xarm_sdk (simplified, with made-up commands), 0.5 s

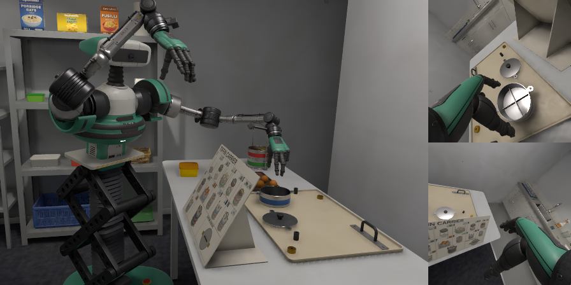R 495 -137 1275, 0 0 -100, 100 0 0, 96, tips 15 -12 123, 21 106 124, 4 106 125, -13 107 122, -28 104 102. L 609 366 894, -1 -1 -100, -74 67 0, 96, tips 15 12 123, 24 -102 126, 6 -107 126, -10 -41 66, -21 -39 60. Base. Camera 1206 -971 1312, -55 81 -21, 82 57 3
right.set_servo_cartesian([494.8, -136.8, 1274.7, -180.0, 0.0, 89.9])
right.set_gripper_position(850)
right.move_thumb(15.0, -12.0, 123.1)
right.move_index(21.1, 105.6, 124.2)
right.move_middle(4.0, 106.3, 125.3)
right.move_ring(-12.5, 106.7, 121.6)
right.move_little(-28.1, 104.4, 102.2)
left.set_servo_cartesian([608.8, 366.3, 893.6, 179.9, -0.7, -132.2])
left.set_gripper_position(850)
left.move_thumb(14.7, 11.8, 122.8)
left.move_index(23.7, -101.8, 125.6)
left.move_middle(6.0, -106.7, 125.6)
left.move_ring(-9.7, -40.5, 66.1)
left.move_little(-21.1, -39.4, 59.6)
base.move(0.0, 0.0, 0.0)

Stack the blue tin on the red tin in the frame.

right.set_servo_cartesian([494.5, -136.4, 1274.8, -180.0, 0.0, 89.9])
left.set_servo_cartesian([626.5, 340.9, 843.7, 180.1, -0.5, -131.9])
left.move_thumb(14.7, 11.9, 122.8)
left.move_index(24.0, -106.0, 123.9)
left.move_middle(6.0, -106.3, 125.1)
left.move_ring(-9.7, -40.5, 65.8)
left.move_little(-20.8, -39.5, 59.7)
